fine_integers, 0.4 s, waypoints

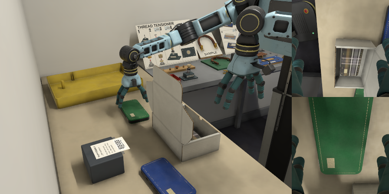R 570 -411 64, 0 0 -100, -97 22 0, 112, tips 19 -66 131, 19 66 131, -19 66 131, -19 -66 131. L 496 86 258, 0 0 -100, 99 -15 0, 112, tips 19 66 131, 19 -66 131, -19 -66 131, -19 66 131. Base. Camera 1096 487 607, -50 -74 -45, -82 57 -3
57009,-41086,6386,-19552,24549,37,11170,1861,-6602,13107,1857,6601,13123,-1857,6623,13102,-1857,-6582,13125,49640,8623,25803,-23869,-20424,47,11170,1857,6611,13104,1857,-6609,13103,-1857,-6609,13104,-1857,6615,13101,0,0,0

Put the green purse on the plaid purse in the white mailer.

56958,-41084,1738,-19524,24575,43,11170,1860,-6597,13110,1857,6598,13127,-1857,6569,13107,-1857,-6574,13131,49669,8647,25790,-23871,-20427,59,11170,1857,6611,13104,1857,-6609,13103,-1857,-6609,13104,-1857,6615,13101,12,-11,-3
